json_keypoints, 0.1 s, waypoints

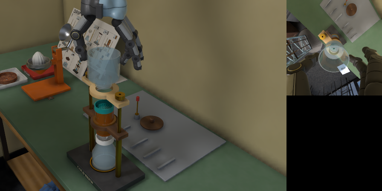R 554 -1 409, -1 0 -100, 95 -32 -1, 84, tips 0 -56 176, 30 94 176, 0 51 178, -30 94 176. Base. Camera 448 -808 771, 23 83 -51, 97 -23 6
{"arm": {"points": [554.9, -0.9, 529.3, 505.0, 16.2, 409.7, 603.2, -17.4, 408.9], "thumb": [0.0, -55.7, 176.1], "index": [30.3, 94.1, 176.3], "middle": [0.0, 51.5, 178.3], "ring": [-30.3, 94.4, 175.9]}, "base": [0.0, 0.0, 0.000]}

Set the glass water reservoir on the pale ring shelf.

{"arm": {"points": [556.5, -1.4, 523.3, 513.5, 13.5, 403.5, 598.5, -15.7, 403.1], "thumb": [0.0, -43.8, 175.6], "index": [30.3, 94.2, 176.2], "middle": [0.0, 32.5, 176.2], "ring": [-30.3, 94.5, 175.8]}, "base": [0.4, 0.0, 0.000]}
